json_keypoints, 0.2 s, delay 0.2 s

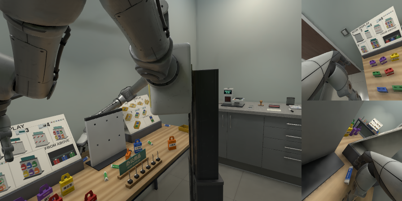R 616 -209 33, 2 -1 -100, 31 95 0, 74, tips 9 -10 133, 16 112 134, 6 47 80, -10 44 71. L 515 399 374, 0 0 -100, -97 25 0, 68, tips 9 6 134, 16 -109 135, 7 -47 80, -11 -43 71. Base. Camera 77 759 553, 7 -98 -17, -100 -6 -7
{"right": {"points": [613.6, -207.9, 152.9, 601.6, -253.1, 32.9, 630.3, -164.0, 33.0], "thumb": [8.8, -10.0, 132.8], "index": [16.1, 112.4, 134.1], "middle": [6.3, 47.3, 80.0], "ring": [-10.5, 43.5, 71.3]}, "left": {"points": [515.0, 399.1, 494.3, 472.6, 410.1, 374.2, 557.9, 387.8, 374.4], "thumb": [9.3, 6.5, 133.5], "index": [16.0, -108.7, 135.3], "middle": [6.6, -47.1, 80.2], "ring": [-10.6, -43.3, 71.1]}, "base": [0.0, 0.0, 0.000]}

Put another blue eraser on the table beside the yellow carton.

{"right": {"points": [614.0, -207.2, 141.0, 602.2, -252.6, 21.0, 631.0, -163.4, 21.1], "thumb": [9.3, -10.1, 132.8], "middle": [6.3, 47.3, 80.1], "ring": [-10.5, 43.6, 71.3]}, "left": {"points": [514.9, 399.2, 494.3, 472.6, 410.1, 374.2, 557.8, 387.7, 374.5], "thumb": [9.0, 6.7, 133.2], "index": [16.0, -108.8, 134.8], "middle": [6.6, -47.2, 79.5], "ring": [-10.6, -43.3, 70.3]}, "base": [0.1, 0.1, 0.000]}
